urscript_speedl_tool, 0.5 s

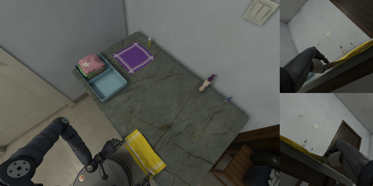R 34 850 -113, 71 35 61, 27 -94 23, 0, tips 15 40 125, 18 51 126, 6 45 63, -10 41 57, -22 41 51. L -125 851 71, 68 44 58, -34 90 -29, 0, tips 16 -39 125, 18 -53 126, 6 -45 63, -10 -43 56, -22 -42 51. Base. Camera 876, -2 90 44, 100 2 0

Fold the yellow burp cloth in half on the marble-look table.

speedl(in_tool([0.000, 0.027, -0.004, 0.18, 0.00, 0.00]), a=5) # right
rq_move(255) # right
set_thumb([0.000, 0.000, 0.000]) # right
set_index([0.000, 0.000, 0.000]) # right
set_middle([0.000, 0.000, 0.000]) # right
set_ring([0.001, 0.004, -0.002]) # right
set_little([0.000, 0.000, 0.000]) # right
speedl(in_tool([-0.001, -0.028, -0.007, -0.13, 0.00, 0.00]), a=5) # left
rq_move(255) # left
set_thumb([0.000, 0.000, 0.000]) # left
set_index([0.000, 0.000, 0.000]) # left
set_middle([0.000, 0.000, 0.000]) # left
set_ring([0.000, 0.000, 0.000]) # left
set_little([0.000, 0.000, 0.000]) # left
set_base([0.000, 0.000, 0.000])
